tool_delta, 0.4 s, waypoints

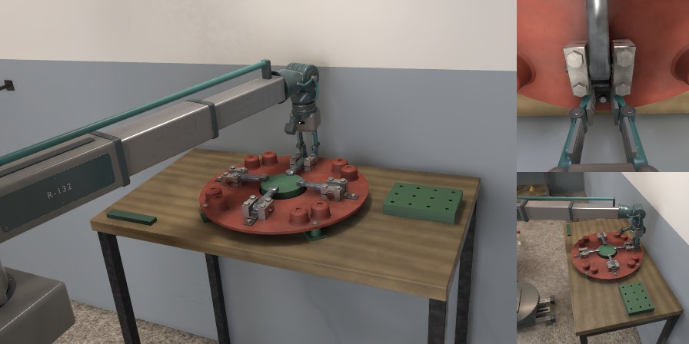R 85 598 1422, 4 100 4, -90 1 44, 21. Camera 1468, -4 41 91, 100 9 0

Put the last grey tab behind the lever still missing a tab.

R500500496500500500509
